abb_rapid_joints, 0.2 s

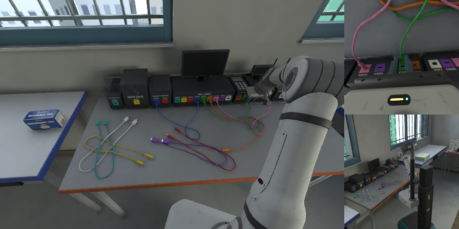R joints 8 40 82 16 40 -40, 750 -53 49, 34 13 -93, -36 93 0, 15. Torso joints 391. Base. Head 17 46. Camera 1 174 603, 66 21 -72, 30 -95 0
MoveAbsJ [7.7,40.0,82.4,16.1,39.6,-39.8], vmax, fine, tool0;
g_MoveTo 14.7;
Set_torso [390.7];
Set_base [0.0,0.0,0.0];
Set_head [17.4,45.8];

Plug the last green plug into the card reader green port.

MoveAbsJ [7.3,40.8,81.0,15.9,40.0,-39.2], vmax, fine, tool0;
g_MoveTo 0.2;
Set_base [0.1,0.0,0.0];
